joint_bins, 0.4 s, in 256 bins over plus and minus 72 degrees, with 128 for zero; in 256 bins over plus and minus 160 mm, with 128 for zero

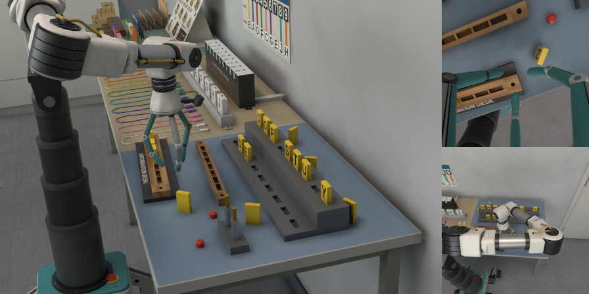R joints 53 87 -74 129 -106 73 6, 293 -328 111, 2 1 -100, -79 -61 -2, 47, tips 0 -30 200, 26 15 199, -26 15 199. Torso joints 443. Base. Camera 102 -1774 813, 19 89 -42, 97 -24 -6

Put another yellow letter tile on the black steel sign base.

123 132 126 117 129 119 103 68 128 128 128 128 128 128 128 128 128 128 128 128 128
